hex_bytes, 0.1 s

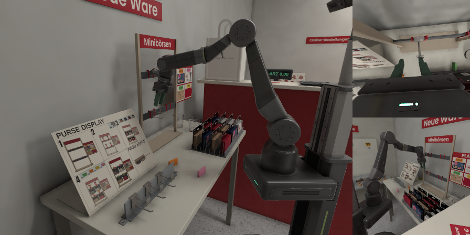R -95 242 1084, -25 96 15, 49 0 87, 40. Base. Camera 524, 0 29 96, 100 -1 0

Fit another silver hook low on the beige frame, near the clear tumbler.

73973384980680D803A3E800800800
